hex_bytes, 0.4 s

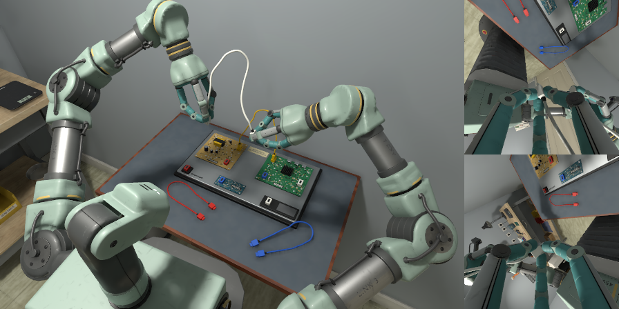R 72 508 575, -71 63 31, -6 39 -92, 13, tips 0 -17 146, 9 5 145, -14 8 146. L -61 473 613, 35 86 -38, 65 7 76, 6, tips 0 11 148, 7 -9 146, -6 -9 145. Base. Camera 1744, 1 71 71, 100 -1 0

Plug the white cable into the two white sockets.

97F905B03846798800FF48008008008008008008008008005FB87659A697913654CB1800800800800800800800800800800800800
